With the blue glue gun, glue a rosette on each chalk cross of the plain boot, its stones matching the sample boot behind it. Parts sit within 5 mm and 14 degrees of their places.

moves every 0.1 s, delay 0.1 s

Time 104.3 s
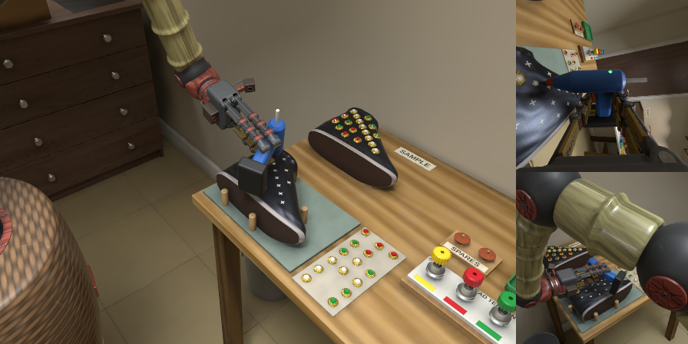C539 R504628428559523422502404474038e437520438

R499494499
R499491499
R499488499
R502486498
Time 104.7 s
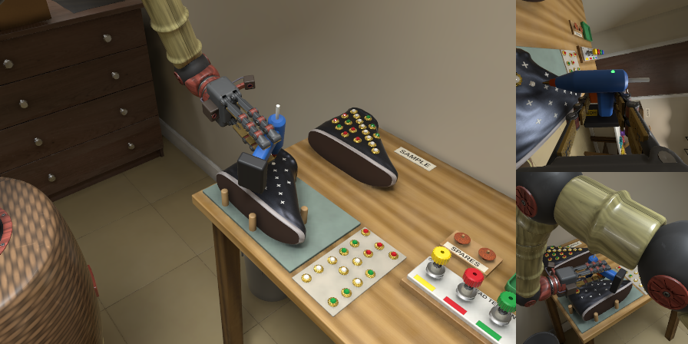C539 R504625428559523423502404473046e437517437

R516489498504501497500
R533492498509503493500
R550496497514504489500
R562499497519505486500
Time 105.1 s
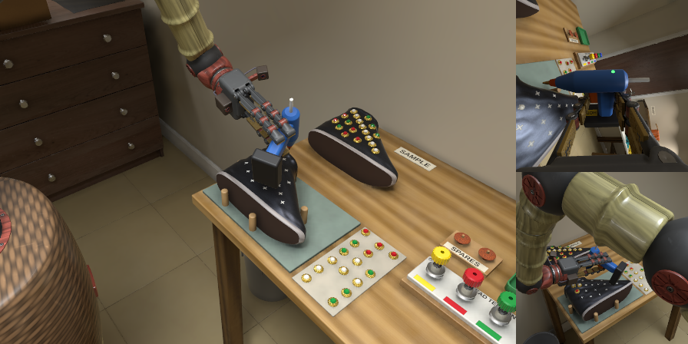C539 R517622428558527423492408462046e443516433

R566503497522505484500
R566506497524505482500
R564508497525505481500
R563509498525505481500
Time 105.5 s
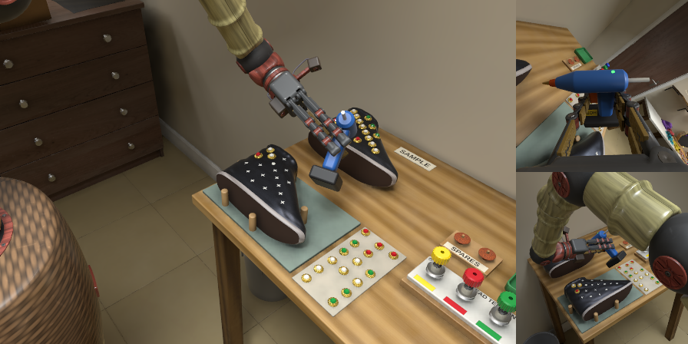C539 R547626426559537429465432435046e457521425

R563510498525505481500
R562511498525506481500
R560517498524506481500
R554524498523505482500
